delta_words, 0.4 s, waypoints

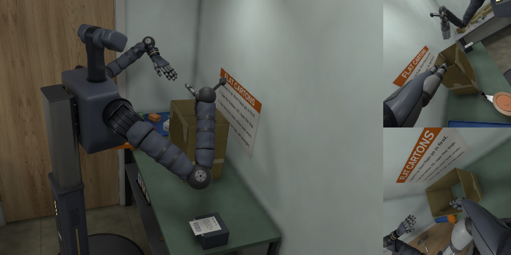R 63 679 1449, -53 10 84, 50 84 22, 96, tips 15 -25 116, 21 118 117, 4 118 118, -13 118 114, -28 115 94. L -110 783 1860, 14 98 -16, -65 21 73, 29, tips 55 -104 74, 27 -143 97, 5 -153 103, -17 -145 97, -39 -120 89. Base. Camera 1153, 4 50 87, 100 -8 0

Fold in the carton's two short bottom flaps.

R right 63 down 37 near 36 tipaway 3 cw 13 tipleft 12t500499500i500500499m500500500r500500500l500500500 L right 0 tipaway 0 open 1t500500500i500500500m500500500r500500500l499497496 B500500500
